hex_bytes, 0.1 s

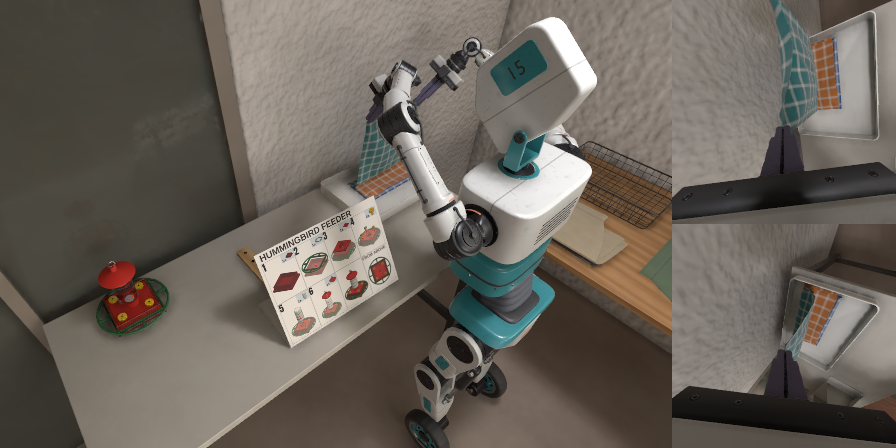R 306 786 1490, -65 75 -8, 57 42 -70, 2. L 120 767 1337, -31 83 47, 52 56 -64, 2. Base. Camera 1120, 0 69 72, 100 0 0

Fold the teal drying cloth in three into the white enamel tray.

8158338217C47FF82AFFF80084281E7EA7F6800FFF800800800
